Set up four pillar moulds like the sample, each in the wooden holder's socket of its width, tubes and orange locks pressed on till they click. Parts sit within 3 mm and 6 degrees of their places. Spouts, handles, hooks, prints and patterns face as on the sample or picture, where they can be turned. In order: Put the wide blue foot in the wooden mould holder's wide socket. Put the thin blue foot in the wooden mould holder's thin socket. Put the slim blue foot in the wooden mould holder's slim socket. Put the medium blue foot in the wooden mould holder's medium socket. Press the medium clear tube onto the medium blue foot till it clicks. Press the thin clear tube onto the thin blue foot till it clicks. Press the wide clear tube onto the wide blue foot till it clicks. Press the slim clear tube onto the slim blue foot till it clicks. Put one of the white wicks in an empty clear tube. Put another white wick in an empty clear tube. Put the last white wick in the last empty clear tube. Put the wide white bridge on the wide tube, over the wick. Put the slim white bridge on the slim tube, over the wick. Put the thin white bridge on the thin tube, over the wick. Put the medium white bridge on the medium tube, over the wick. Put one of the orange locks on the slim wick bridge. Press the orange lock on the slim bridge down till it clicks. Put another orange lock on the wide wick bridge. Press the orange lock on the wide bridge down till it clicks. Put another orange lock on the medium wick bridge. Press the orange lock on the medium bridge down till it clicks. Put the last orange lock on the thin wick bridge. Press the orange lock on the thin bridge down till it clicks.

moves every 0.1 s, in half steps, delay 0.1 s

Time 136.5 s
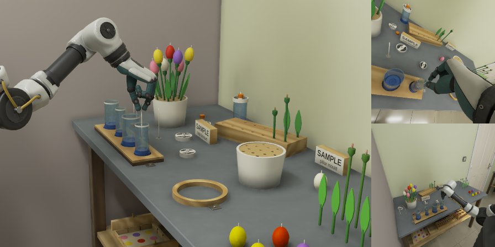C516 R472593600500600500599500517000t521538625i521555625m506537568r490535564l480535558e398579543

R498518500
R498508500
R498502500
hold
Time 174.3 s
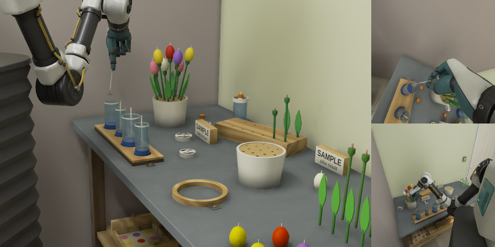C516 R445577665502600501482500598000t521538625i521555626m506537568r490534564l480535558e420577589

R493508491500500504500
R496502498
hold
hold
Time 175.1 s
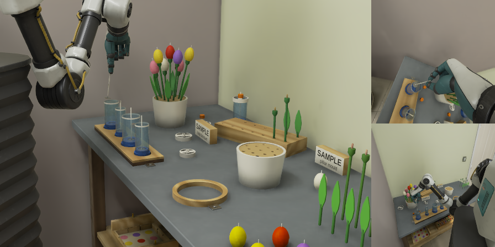C516 R444579663500600501482499598000t521538625i521555626m506537568r490534564l480535558e421578585

hold
hold
hold
R500498500
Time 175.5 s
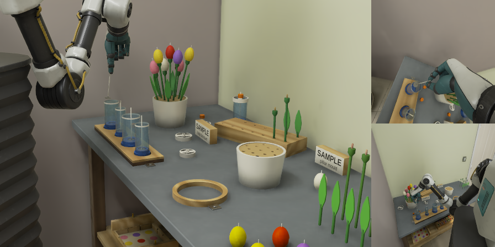C516 R444579663500600501482499598000t521538625i521555626m506537568r490534564l480535558e421578585

R504498500
R506500500
R506504500
R506508498
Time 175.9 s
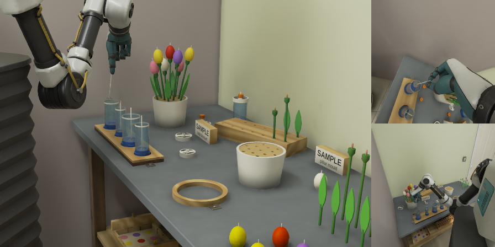C516 R445579663500600501482499598000t521538625i521555626m506537568r490534564l480535558e422578584

R504516498
R500526500
R498536500
R498542500
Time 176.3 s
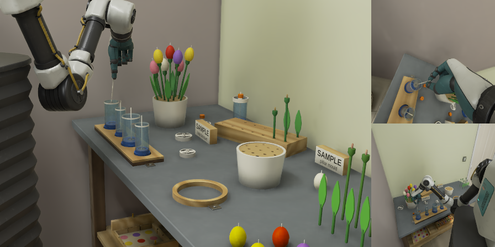C516 R447584663500600501482499598000t521538625i521555626m506537568r490534564l480535558e423579582

R498546500
R498546500
R498540500
R498530500
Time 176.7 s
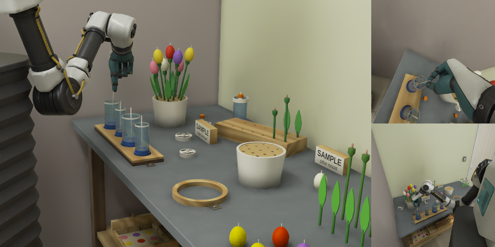C516 R447593663500600501482499598000t521538625i521555626m506537568r490534564l480535558e421580577

R496518500
R496510500
R498502500
hold
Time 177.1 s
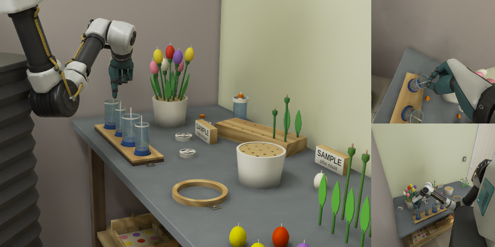C516 R447598663500600501482499598000t521538625i521555626m506537568r490534564l480535558e419581576

hold
hold
hold
hold
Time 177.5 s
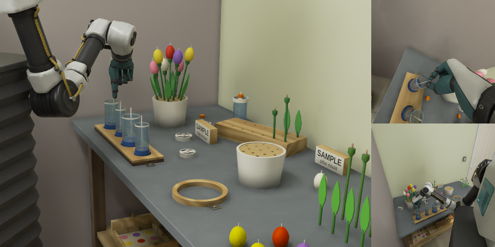C516 R447598663500600501482499598000t521538625i521555626m506537568r490534564l480535558e419581576

hold
hold
hold
hold
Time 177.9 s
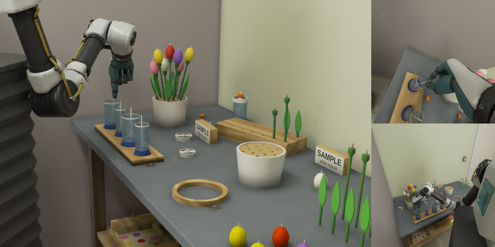C516 R447598663500600501482499598000t521538625i521555626m506537568r490534564l480535558e419581576

hold
hold
R498498500
hold
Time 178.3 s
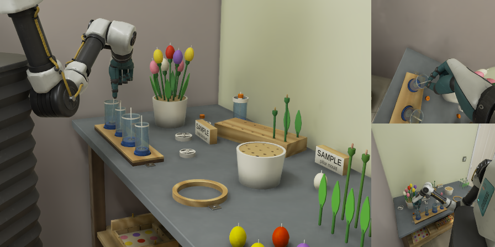C516 R447598663500600501482499598000t521538625i521555626m506537568r490534564l480535558e419581576

R498500502
R498502502
R498502502
R498504500
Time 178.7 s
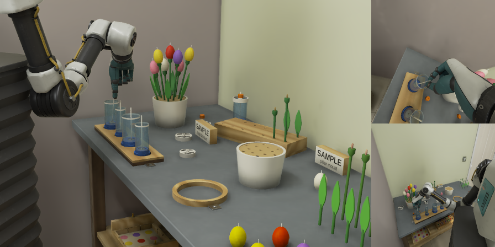C516 R447599663500600501482499598000t521538625i521555626m506537568r490534564l480535558e419581576

R498504500
R498502500
R496500500
hold
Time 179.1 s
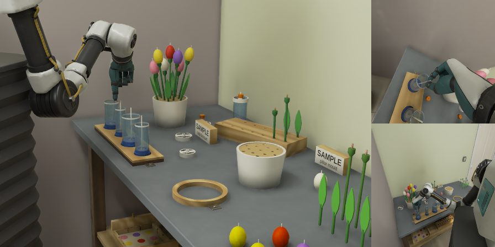C516 R447600664500600501482499598000t521538625i521555626m506537568r490534564l480535558e419581575

R498498500
hold
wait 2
Rt500493499i500508500
hold
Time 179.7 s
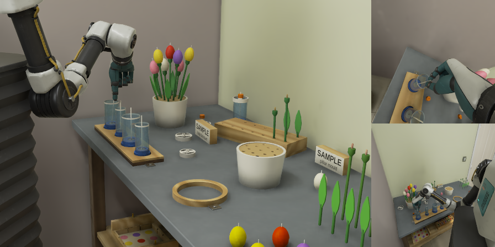C516 R447600663500600501482499598000t521538625i521555626m506537568r490534564l480535558e419581575

Rt500494500
Ri500502500
hold
hold
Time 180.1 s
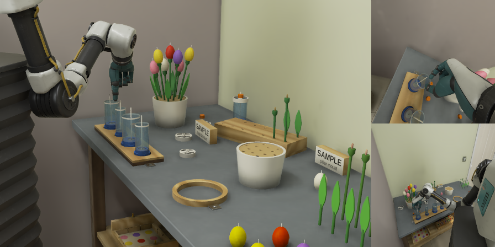C516 R447600663500600501482499598004t521531625i521562626m506537568r490534564l480535558e419581575

hold
hold
hold
R498486500
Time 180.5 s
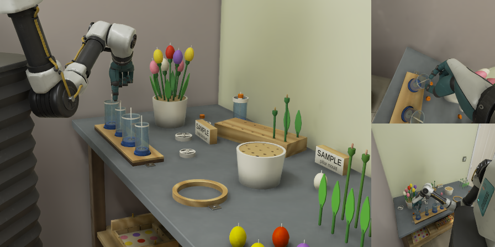C516 R447600663500600501482499598004t521531625i521562626m506537568r490534564l480535558e419581575

R498474500
R498460500
R498456500
R498470500
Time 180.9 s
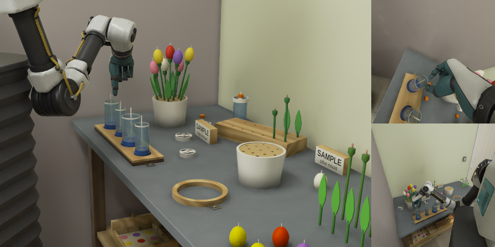C516 R447594663500600501482499598004t521531625i521562626m506537568r490534564l480535558e420581577

R496488500
hold
hold
hold
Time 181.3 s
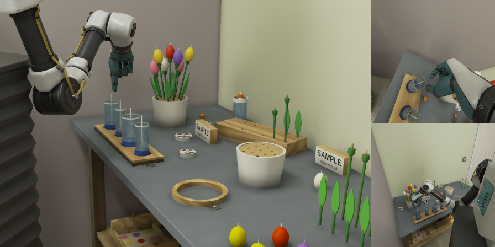C516 R447592663500600501482499598004t521531625i521562626m506537568r490534564l480535558e421580578

hold
hold
R498498502
hold
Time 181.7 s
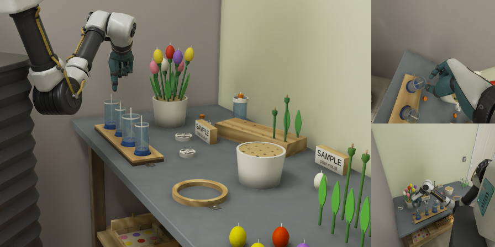C516 R447592663500600501482499598004t521531625i521562626m506537568r490534564l480535558e421580578

hold
hold
hold
Rt501488500i500508500
Rt501472500i499511501
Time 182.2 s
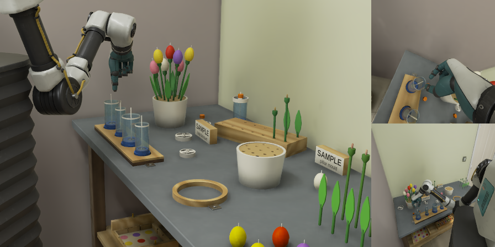C516 R447592664500600501482499598004t521531625i521562626m506537568r490534564l480535558e420580578

Rt501473499i499513501
Ri500514500
Ri500513500
Rt500498500i501513499
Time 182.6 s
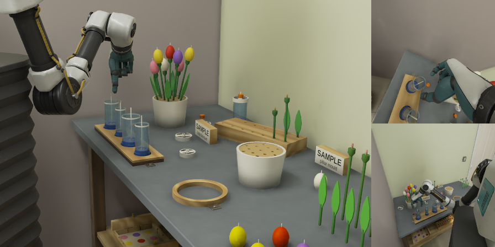C516 R447592664500600501482499598038t523504624i520577626m506537568r490534564l480535558e420580578

Ri500509499
hold
hold
Ri500501500
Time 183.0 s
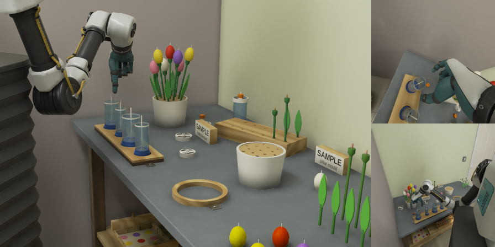C516 R447592664500600501482499598047t523502624i521590625m506537568r490534564l480535558e420580578

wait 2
R510496505498506494500
R521494510497512488500
R525494514497514486500
R521496514497512488500
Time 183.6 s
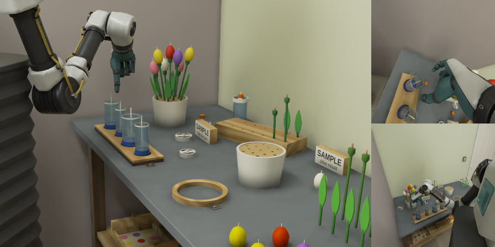C516 R449592665504600500487501599047t522502624i521591625m506537568r490534564l480535558e419580580

R511496509499508492500
hold
R498496498
hold
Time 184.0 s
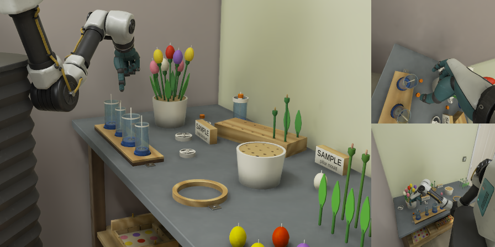C516 R453592667509600498493503600047t522502624i521591625m506537568r490534564l480535558e417579583

hold
hold
B501497505
B502489518
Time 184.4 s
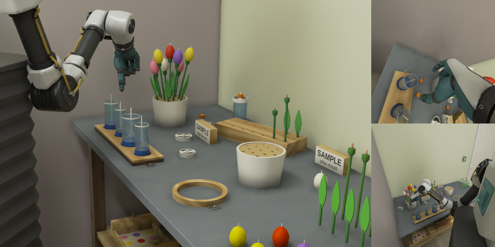C516 R453592666510600498493503600047t522502624i521591625m506537568r490534564l480535558e417579583

B505478535
B508469550
B509463558
B509463559
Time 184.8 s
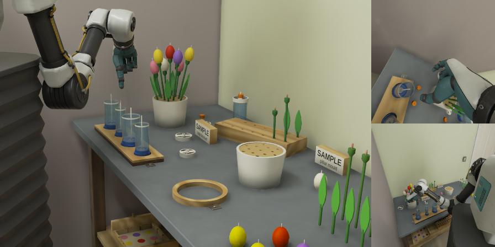C516 R451591676510599499481503598047t522502624i521591625m506537568r490534564l480535558e425579588

B509466554
B507475541
B503486523
hold
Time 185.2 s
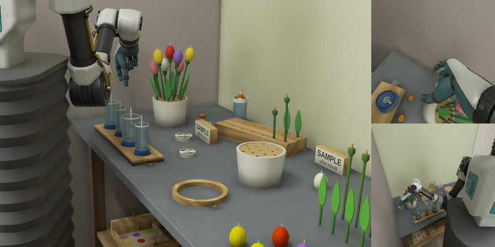C516 R450592688509600500467503594047t522502624i521591625m506537568r490534564l480535558e436579597

hold
hold
hold
hold
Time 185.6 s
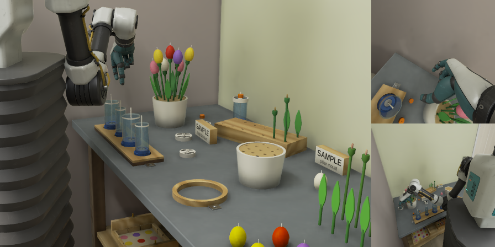C516 R447591687510599501466503594047t522502624i521591625m506537568r490534564l480535558e436579598

hold
hold
R494496500
hold
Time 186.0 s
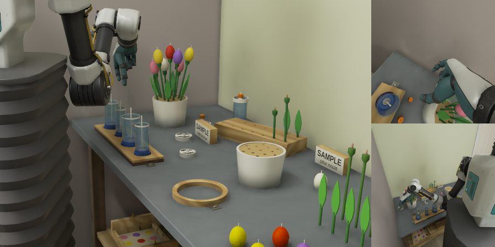C516 R449592687510600500466503594047t522502624i521591625m506537568r490534564l480535558e437579598

hold
R505498508502506496500
R512502521503514490500
R519502532503518482500
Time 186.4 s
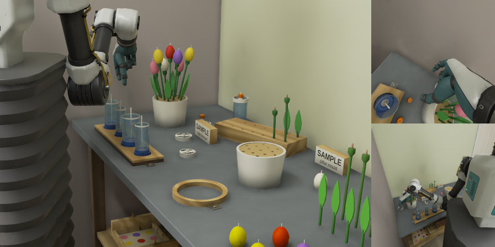C516 R449592688511599501468503595047t522502624i521591625m506537568r490534564l480535558e436579598

R525500538502522478500
R529500536500522476500
R531500535500524474500
R531506533502526476500
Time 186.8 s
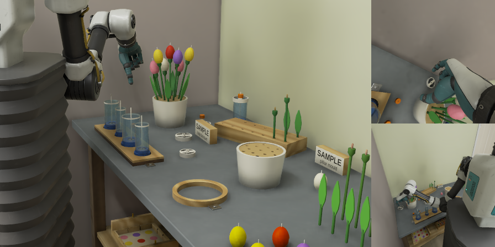C516 R456593697527596498485506599047t522502624i521591625m506537568r490534564l480535558e430577604

R532512531504526478500
R535518533504526480500
R539526535506526480500
R547534540505526482500
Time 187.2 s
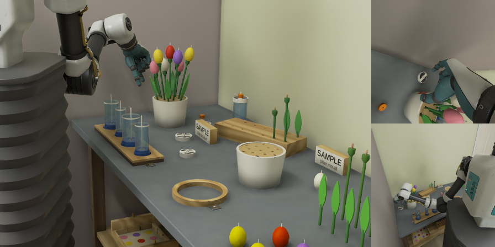C516 R465596704540591493505505600047t522502624i521591625m506537568r490534564l480535558e427575610

R553540542505522484500
R555538541505516488500
R553536536503510492500
R540532525
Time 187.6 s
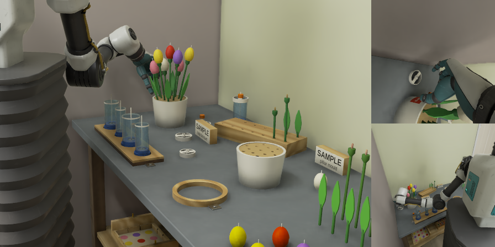C516 R476605713548587490520501598047t522502624i521591625m506537568r490534564l480535558e431571616

R523528512
R508516503
R500502500502500498500
hold
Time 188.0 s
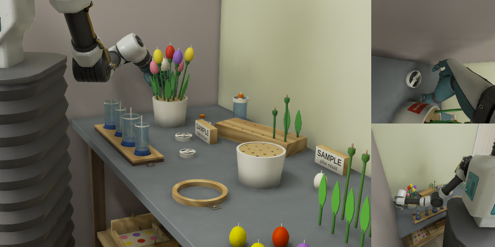C516 R481610716549587489521500598047t522502624i521591625m506537568r490534564l480535558e435568620

hold
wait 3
R500494496
hold
hold
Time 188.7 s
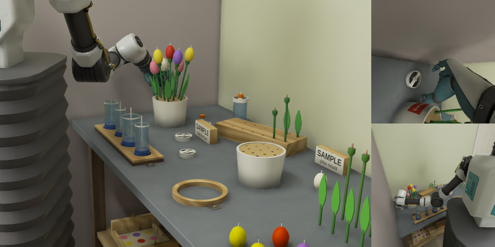C516 R481610715549587490521500598047t522502624i521591625m506537568r490534564l480535558e435568620

hold
R500512498
R500528498500502500500
R500538498
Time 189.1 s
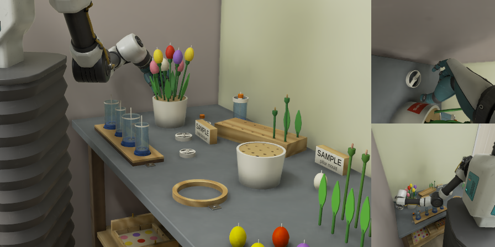C516 R481611715549587490521500598047t522502624i521591625m506537568r490534564l480535558e435568620

R498538500
R498540498
R498538498
R498532500
